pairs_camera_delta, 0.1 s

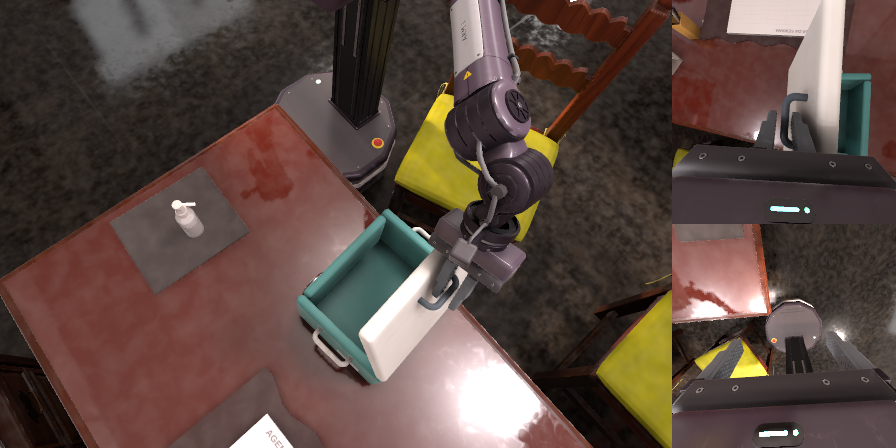R -234 -473 850, -3 36 93, -64 -73 26, 110. L 164 103 654, -21 74 64, -71 -57 42, 19. Camera 997, 3 -36 -93

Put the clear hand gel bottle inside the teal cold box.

R: position x=+0 y=+0 z=+0 rotation rx=-0.1 ry=+0.0 rz=+0.0 | L: position x=+0 y=-3 z=-5
